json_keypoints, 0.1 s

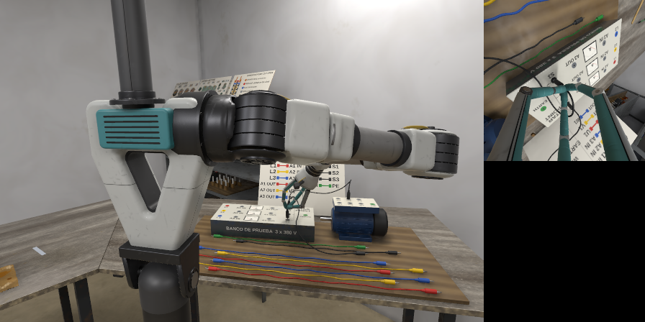R 618 -196 1041, 35 45 -82, 71 45 55, 0, tips 0 -2 197, 4 2 201, -5 2 201. Base. Camera -462 -307 1461, 94 26 -21, 26 -97 -3
{"arm": {"points": [576.7, -249.6, 1139.5, 611.4, -200.1, 1035.4, 625.5, -191.1, 1046.3], "thumb": [0.0, -1.6, 196.6], "index": [4.1, 2.5, 200.9], "middle": [-4.9, 2.3, 200.6]}, "base": [0.0, 0.0, 0.000]}

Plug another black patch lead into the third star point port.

{"arm": {"points": [576.3, -251.7, 1132.3, 588.9, -216.4, 1011.2, 646.8, -179.3, 1055.8], "thumb": [0.0, 27.1, 182.2], "index": [-39.9, -23.3, 170.8], "middle": [39.2, -22.3, 171.0]}, "base": [0.0, 0.1, 0.000]}
